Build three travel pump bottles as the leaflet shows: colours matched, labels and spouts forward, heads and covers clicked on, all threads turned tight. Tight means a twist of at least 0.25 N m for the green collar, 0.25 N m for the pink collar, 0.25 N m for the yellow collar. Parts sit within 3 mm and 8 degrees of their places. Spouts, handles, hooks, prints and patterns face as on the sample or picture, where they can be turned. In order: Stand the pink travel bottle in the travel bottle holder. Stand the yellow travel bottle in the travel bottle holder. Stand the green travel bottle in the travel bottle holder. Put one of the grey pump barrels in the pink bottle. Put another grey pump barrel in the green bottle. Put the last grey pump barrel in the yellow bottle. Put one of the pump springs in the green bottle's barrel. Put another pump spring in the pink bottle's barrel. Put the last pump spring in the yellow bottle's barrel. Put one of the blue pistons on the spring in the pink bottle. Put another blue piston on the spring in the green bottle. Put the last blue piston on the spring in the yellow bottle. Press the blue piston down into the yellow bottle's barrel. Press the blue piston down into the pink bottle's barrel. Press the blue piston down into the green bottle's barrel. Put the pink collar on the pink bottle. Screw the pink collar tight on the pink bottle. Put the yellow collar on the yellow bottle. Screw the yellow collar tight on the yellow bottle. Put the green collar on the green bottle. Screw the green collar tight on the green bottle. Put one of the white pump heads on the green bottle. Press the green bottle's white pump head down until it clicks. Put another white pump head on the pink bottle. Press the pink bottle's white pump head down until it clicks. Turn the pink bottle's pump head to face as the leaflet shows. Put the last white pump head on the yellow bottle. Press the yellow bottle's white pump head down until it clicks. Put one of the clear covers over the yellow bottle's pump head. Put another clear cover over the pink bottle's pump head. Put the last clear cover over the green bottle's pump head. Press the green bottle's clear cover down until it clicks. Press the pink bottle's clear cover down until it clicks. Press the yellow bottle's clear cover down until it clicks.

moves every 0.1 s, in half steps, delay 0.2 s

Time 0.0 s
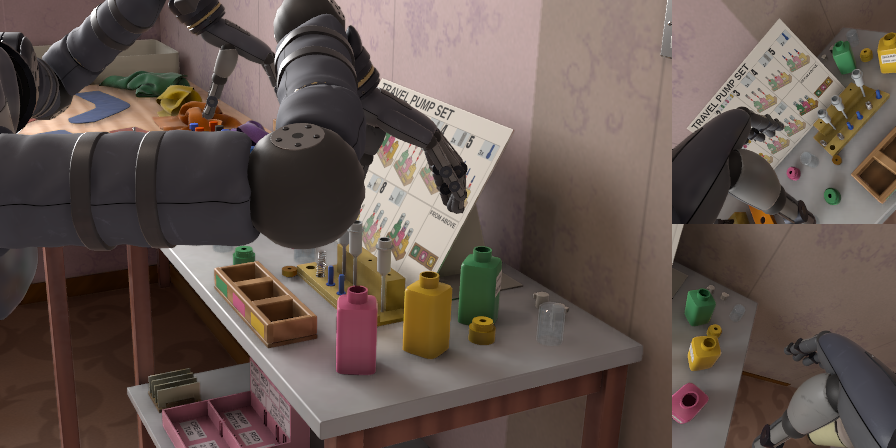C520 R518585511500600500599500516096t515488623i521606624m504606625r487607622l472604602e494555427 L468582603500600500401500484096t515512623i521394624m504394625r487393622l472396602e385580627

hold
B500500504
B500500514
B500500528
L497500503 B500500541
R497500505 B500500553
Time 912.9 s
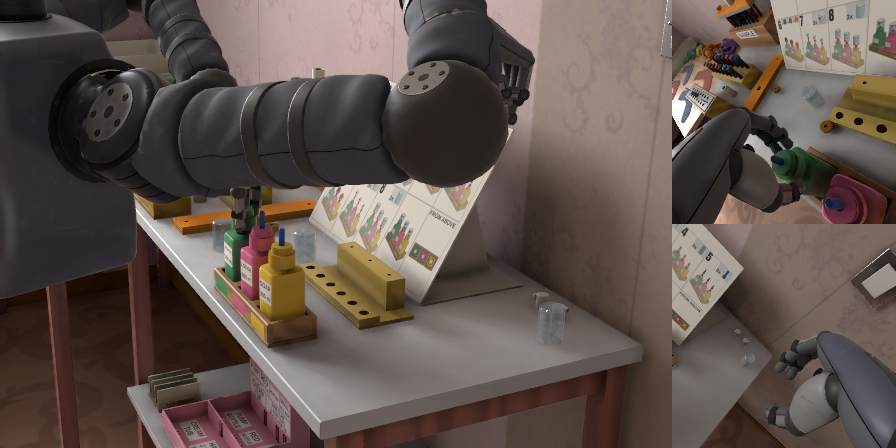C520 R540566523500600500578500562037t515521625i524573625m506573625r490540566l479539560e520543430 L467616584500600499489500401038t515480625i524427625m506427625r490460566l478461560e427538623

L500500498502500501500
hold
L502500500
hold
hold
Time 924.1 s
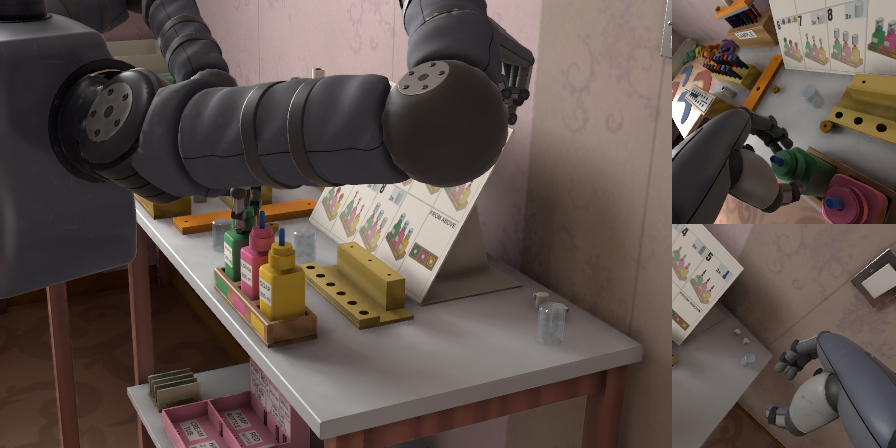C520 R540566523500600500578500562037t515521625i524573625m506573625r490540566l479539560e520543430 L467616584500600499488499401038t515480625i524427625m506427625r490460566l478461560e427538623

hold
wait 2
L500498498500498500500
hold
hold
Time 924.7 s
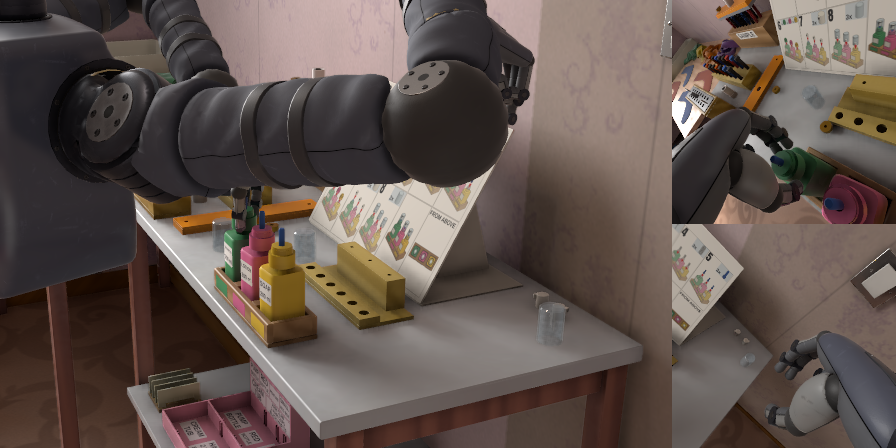C520 R540566523500600500578500562037t515521625i524573625m506573625r490540566l479539560e520543430 L467616584500600500488500401038t515480625i524427625m506427625r490460566l478461560e427538623

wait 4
L500502500502502500500
hold
hold
hold
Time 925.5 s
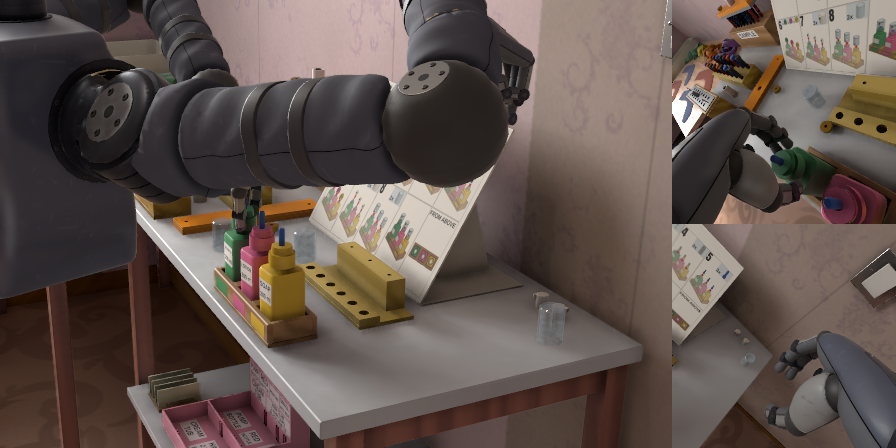C520 R540566523500600500578500562037t515521625i524573625m506573625r490540566l479539560e520543430 L467616584500600500488500401038t515480625i524427625m506427625r490460566l478461560e428538622

hold
hold
L498498500
L498498500498498500500
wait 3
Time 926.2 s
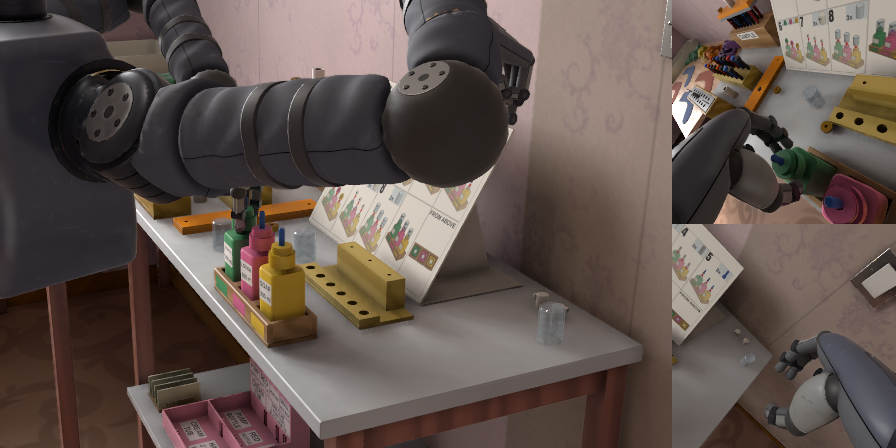C520 R540566523500600500578500562037t515521625i524573625m506573625r490540566l479539560e520543430 L467616584500600500489500401038t515480625i524427625m506427625r490460566l478461560e428538622

hold
hold
L500500500500502500500
Le501492496
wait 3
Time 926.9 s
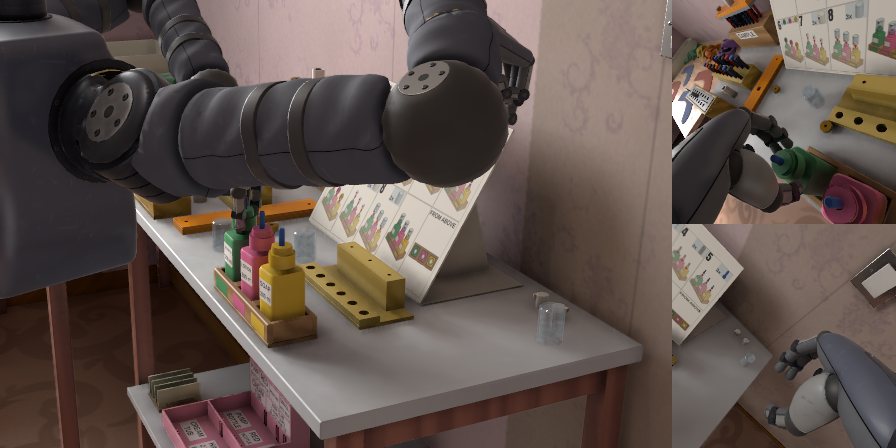C520 R540566523500600500578500562037t515521625i524573625m506573625r490540566l479539560e520543430 L467616584500600500488500401038t515480625i524427625m506427625r490460566l478461560e427538622

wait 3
L500502500
hold
L500500500
hold
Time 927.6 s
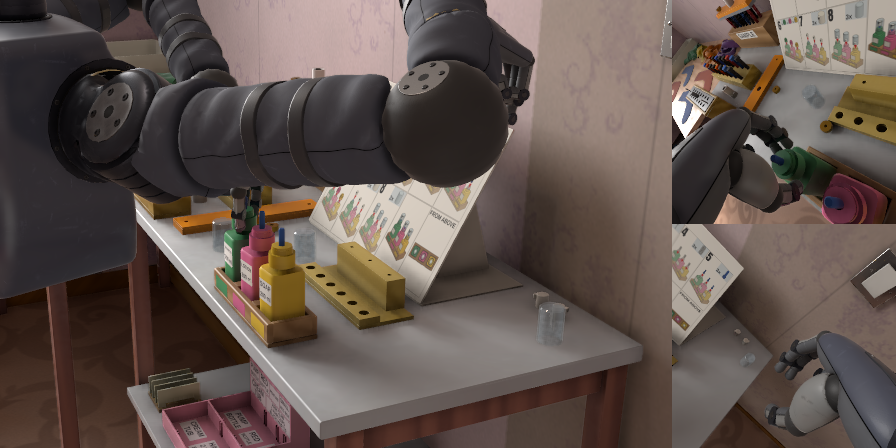C520 R540566523500600500578500562037t515521625i524573625m506573625r490540566l479539560e520543430 L467616584500600500488500401038t515480625i524427625m506427625r490460566l478461560e428537622

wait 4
L500498500501498498500
hold
L500500498500500500500
hold
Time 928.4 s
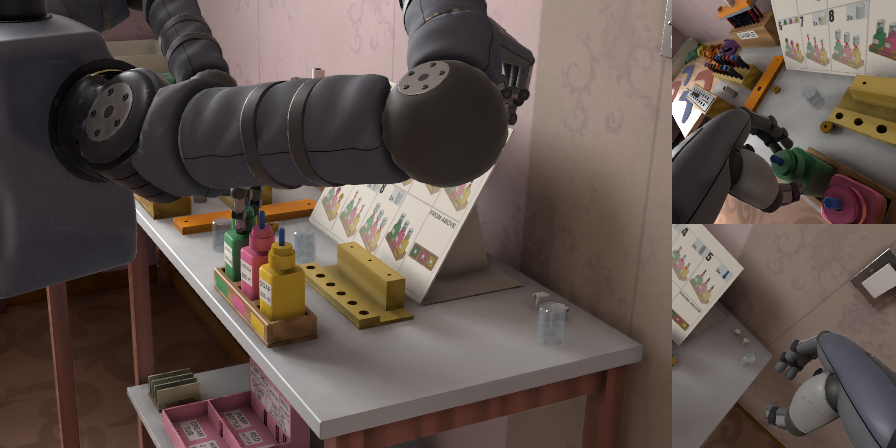C520 R540566523500600500578500562037t515521625i524573625m506573625r490540566l479539560e520543430 L467616584501600500489500401038t515480625i524427625m506427625r490460566l478461560e428537622

hold
hold
hold
L499500502
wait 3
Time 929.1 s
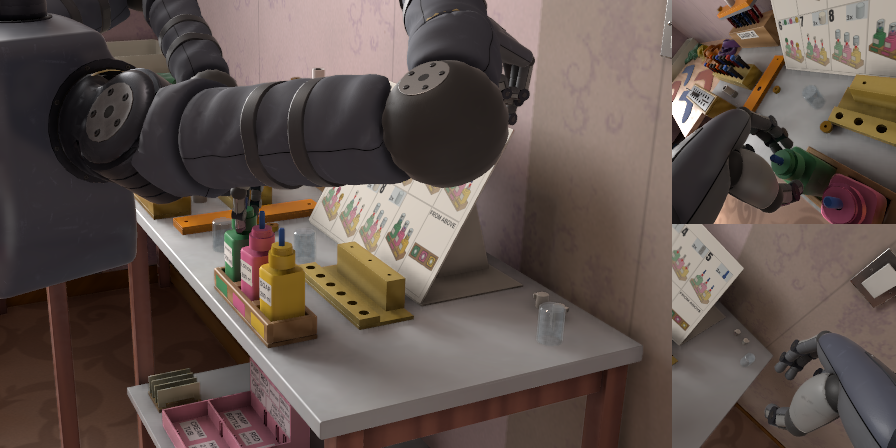C520 R540566523500600500578500562037t515521625i524573625m506573625r490540566l479539560e520543430 L467616584500600500489500401038t515480625i524427625m506427625r490460566l478461560e428537622

hold
hold
L500498500499500502500
hold
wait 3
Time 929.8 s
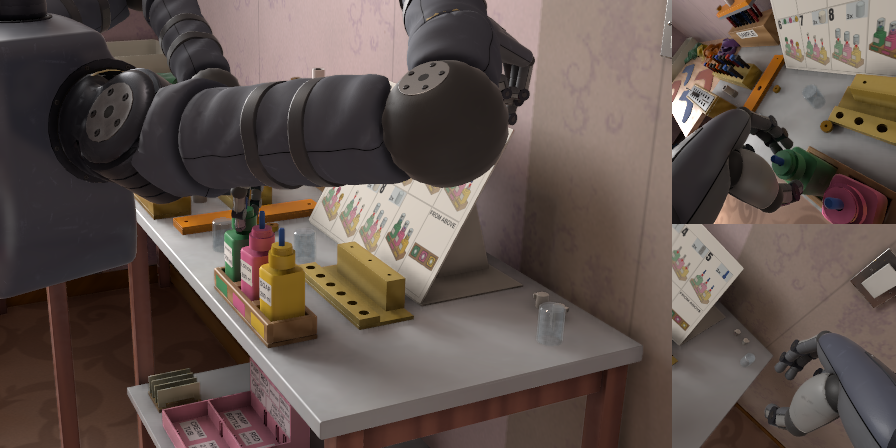C520 R540566523500600500578500562037t515521625i524573625m506573625r490540566l479539560e520543430 L467616584499600500489499401038t515480625i524427625m506427625r490460566l478461560e427537622

hold
L500502500
L500502500501500498500
hold
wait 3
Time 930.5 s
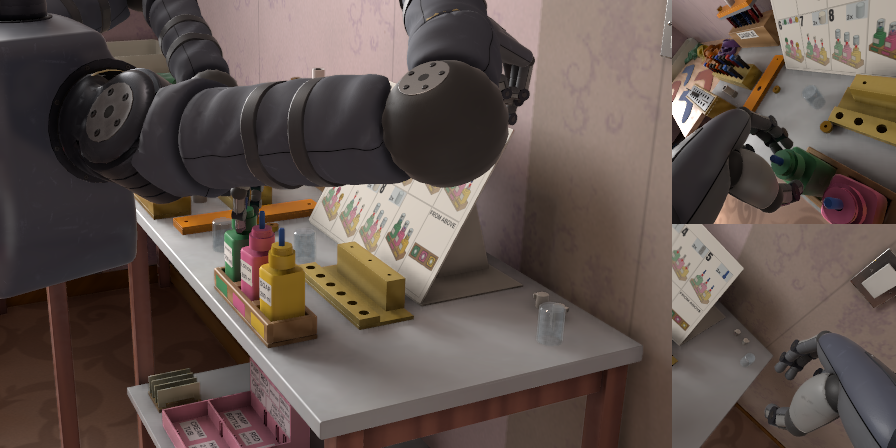C520 R540566523500600500578500562037t515521625i524573625m506573625r490540566l479539560e520543430 L467616584500600500489500401038t515480625i524427625m506427625r490460566l478461560e428537622

hold
L500500500500502502500
hold
L500500500500500500500
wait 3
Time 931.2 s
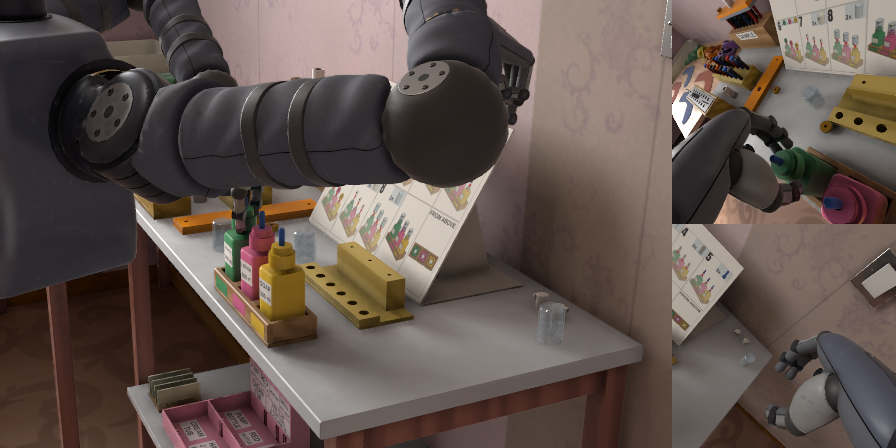C520 R540566523500600500578500562037t515521625i524573625m506573625r490540566l479539560e520543430 L467616584500600500488500401038t515480625i524427625m506427625r490460566l478461560e428537622

hold
L498498500
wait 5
L500500500500498500500
hold
hold
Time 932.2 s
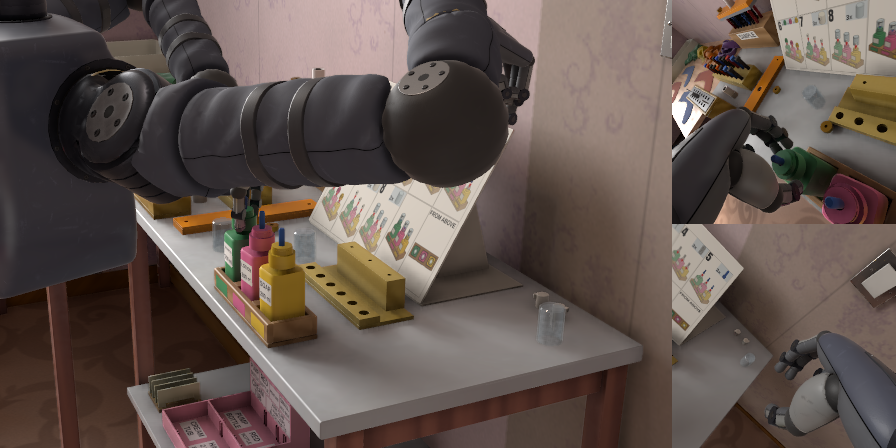C520 R540566523500600500578500562037t515521625i524573625m506573625r490540566l479539560e520543430 L467616584500600500488500401038t515480625i524427625m506427625r490460566l478461560e428537622

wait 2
L500502498498500499500
hold
L502500500
hold
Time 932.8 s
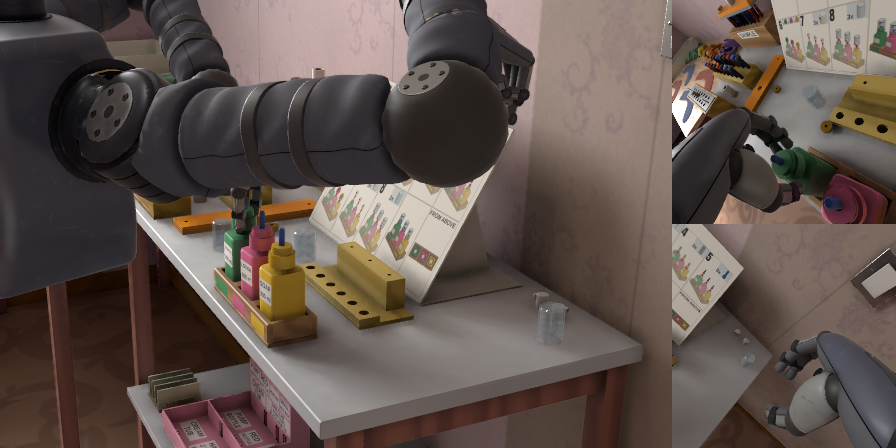C520 R540566523500600500578500562037t515521625i524573625m506573625r490540566l479539560e520543430 L467616584500600500489500401038t515480625i524427625m506427625r490460566l478461560e428537622

L500500500
hold
hold
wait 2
L498498500502502500500
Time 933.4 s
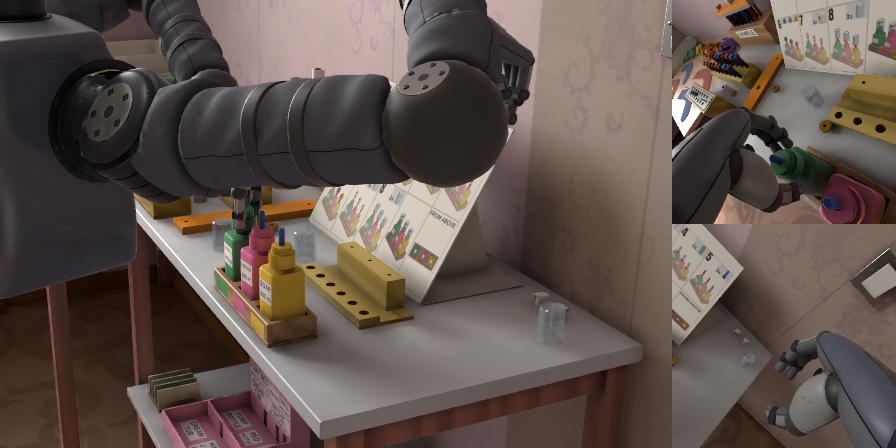C520 R540566523500600500578500562037t515521625i524573625m506573625r490540566l479539560e520543430 L467616584501600499489499401038t515480625i524427625m506427625r490460566l478461560e427538622

L498498500502502501500
hold
hold
hold
hold
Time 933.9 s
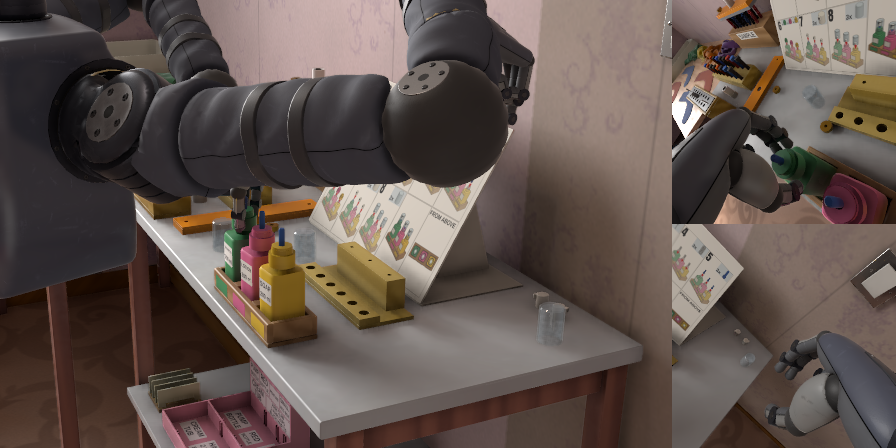C520 R540566523500600500578500562037t515521625i524573625m506573625r490540566l479539560e520543430 L467616584500600500488500401038t515480625i524427625m506427625r490460566l478461560e428537622

hold
L500500502
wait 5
L500500498500498498500
hold
hold
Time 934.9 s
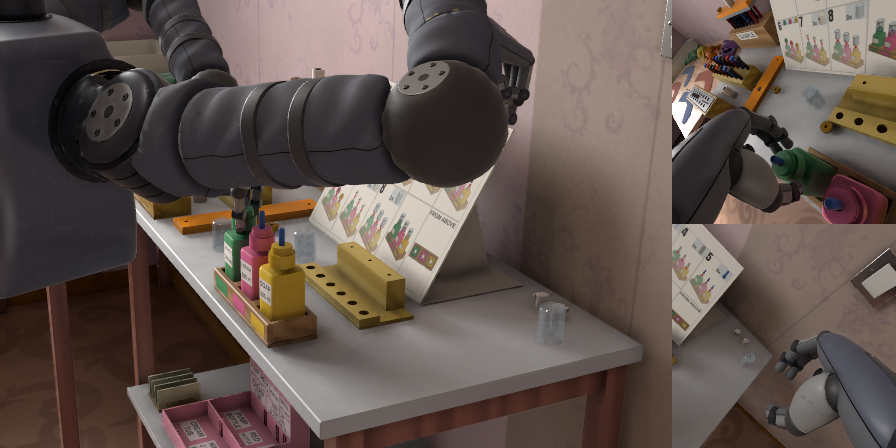C520 R540566523500600500578500562037t515521625i524573625m506573625r490540566l479539560e520543430 L467616584500600500488500401038t515480625i524427625m506427625r490460566l478461560e428537622

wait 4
L498500500500502502500
hold
hold
L500500500
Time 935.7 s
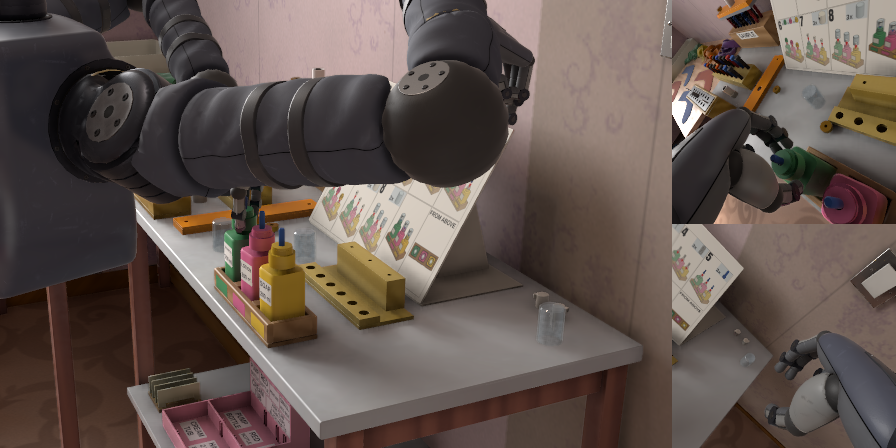C520 R540566523500600500578500562037t515521625i524573625m506573625r490540566l479539560e520543430 L467616584500600500488500401038t515480625i524427625m506427625r490460566l478461560e428537622

hold
hold
hold
hold
L500500500
hold
hold
hold
L500500500
L500500500500498500500
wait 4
L500498500
L500498500500500498500
hold
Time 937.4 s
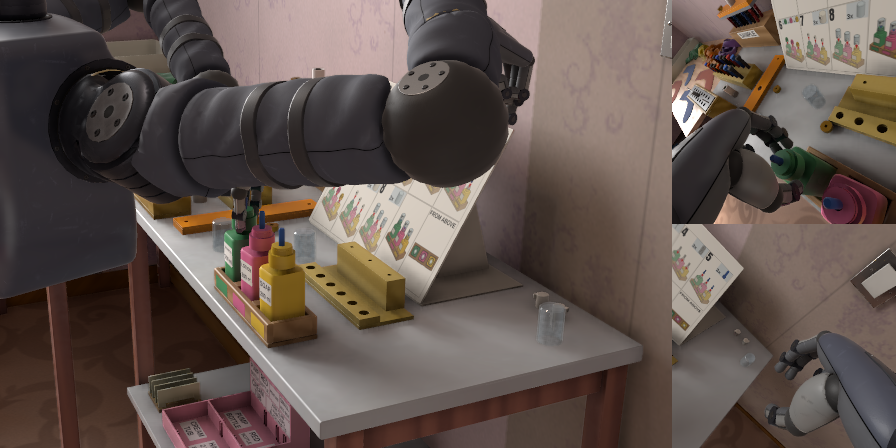C520 R540566523500600500578500562037t515521625i524573625m506573625r490540566l479539560e520543430 L467616584500600500489500401038t515480625i524427625m506427625r490460566l478461560e428538622

hold
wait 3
L500500502498502500500
hold
L498500500
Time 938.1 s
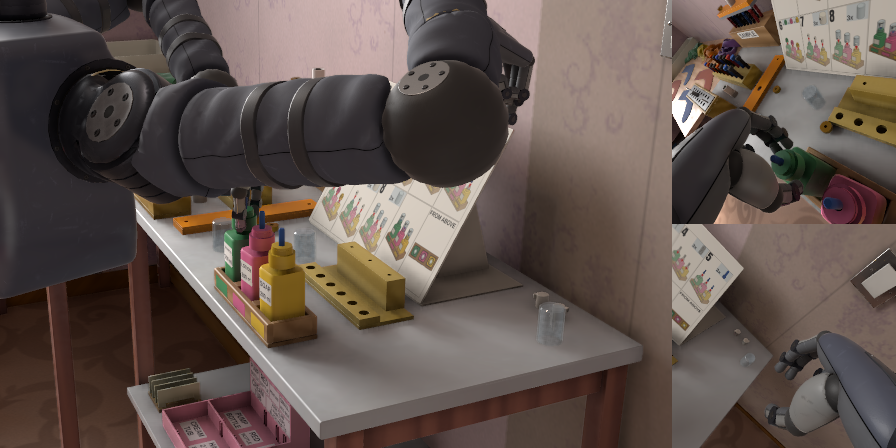C520 R540566523500600500578500562037t515521625i524573625m506573625r490540566l479539560e520543430 L467616584501600500489500401038t515480625i524427625m506427625r490460566l478461560e428537622

hold
hold
hold
hold
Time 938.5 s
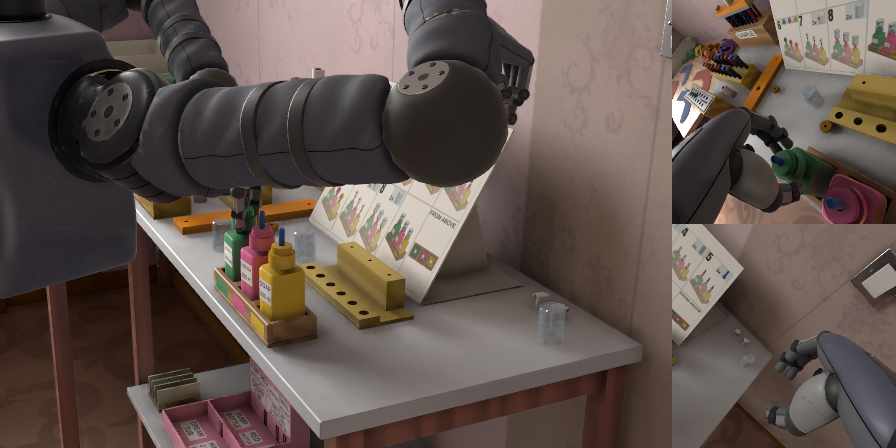C520 R540566523500600500578500562037t515521625i524573625m506573625r490540566l479539560e520543430 L467616584500600499488499401038t515480625i524427625m506427625r490460566l478461560e427538623

L500500500502500501500
L500500498
hold
hold
hold
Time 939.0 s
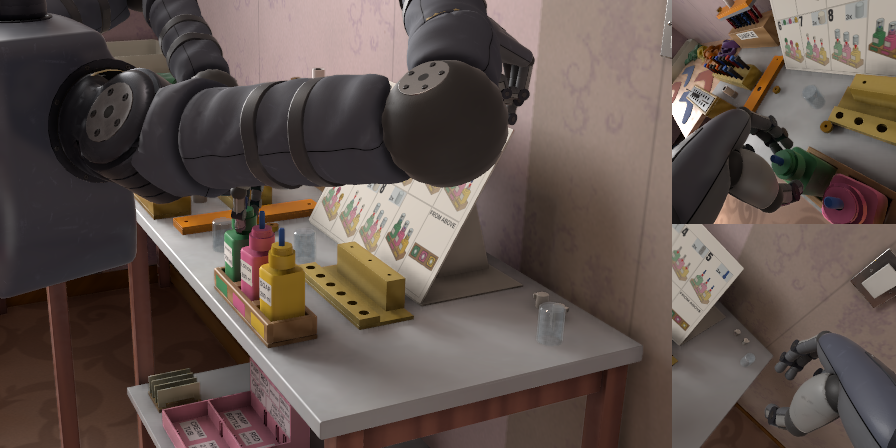C520 R540566523500600500578500562037t515521625i524573625m506573625r490540566l479539560e520543430 L467616584500600500488500401038t515480625i524427625m506427625r490460566l478461560e428537622

hold
hold
L500500500500498500500
hold
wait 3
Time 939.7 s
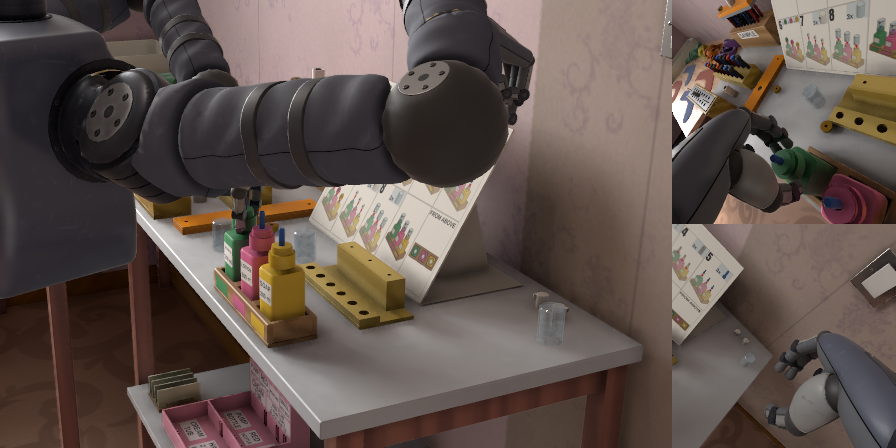C520 R540566523500600500578500562037t515521625i524573625m506573625r490540566l479539560e520543430 L467616584500600500489500401038t515480625i524427625m506427625r490460566l478461560e428538622

L500500502
L500500502500500498500
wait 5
L498500499500502500500
hold
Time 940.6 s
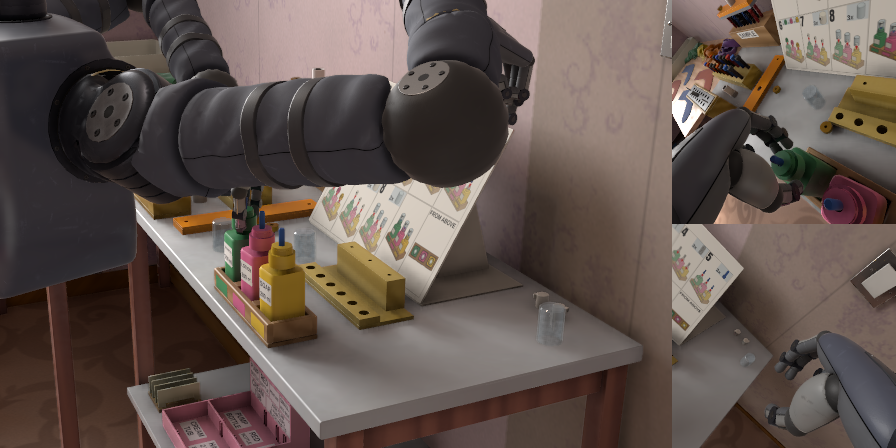C520 R540566523500600500578500562037t515521625i524573625m506573625r490540566l479539560e520543430 L467616584501600500489500401038t515480625i524427625m506427625r490460566l478461560e428538622

L500500500
hold
hold
hold
